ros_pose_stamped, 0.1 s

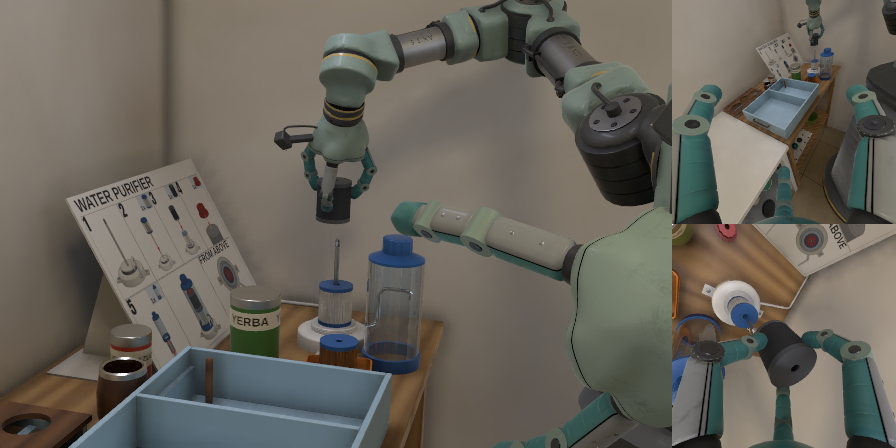R 125 -725 252, -18 -46 -87, -61 -65 46, 49, tips 0 -30 145, 27 15 145, -33 17 146. L 467 71 355, -13 -95 -28, -94 3 34, 142, tips 0 82 147, 71 -41 147, -71 -41 147. Base. Camera 781 390 498, -50 -84 -22, -86 50 4
right_pose: {position: {x: 0.1252, y: -0.7251, z: 0.2523}, orientation: {x: 0.907, y: -0.336, z: -0.004, w: 0.252}}
right_gripper: {position: 0.0493}
right_thumb: {thumb_x: 0.0000, thumb_y: -0.0298, thumb_z: 0.1447}
right_index: {index_x: 0.0273, index_y: 0.0154, index_z: 0.1453}
right_middle: {middle_x: -0.0325, middle_y: 0.0171, middle_z: 0.1460}
left_pose: {position: {x: 0.4674, y: 0.0706, z: 0.3553}, orientation: {x: 0.624, y: -0.499, z: 0.309, w: 0.516}}
left_gripper: {position: 0.1421}
left_thumb: {thumb_x: 0.0000, thumb_y: 0.0820, thumb_z: 0.1466}
left_index: {index_x: 0.0711, index_y: -0.0410, index_z: 0.1465}
left_middle: {middle_x: -0.0711, middle_y: -0.0410, middle_z: 0.1465}
base: {forward: 0.0000, left: 0.0000, turn_left: 0.000}

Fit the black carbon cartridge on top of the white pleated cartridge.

right_pose: {position: {x: 0.1226, y: -0.7098, z: 0.2323}, orientation: {x: 0.911, y: -0.331, z: -0.002, w: 0.245}}
right_gripper: {position: 0.0348}
right_thumb: {thumb_x: 0.0000, thumb_y: -0.0121, thumb_z: 0.1374}
right_index: {index_x: -0.0023, index_y: 0.0062, index_z: 0.1313}
right_middle: {middle_x: 0.0003, middle_y: 0.0010, middle_z: 0.1301}
left_pose: {position: {x: 0.4678, y: 0.0702, z: 0.3551}, orientation: {x: 0.624, y: -0.499, z: 0.309, w: 0.516}}
base: {forward: 0.0000, left: 0.0001, turn_left: 0.000}
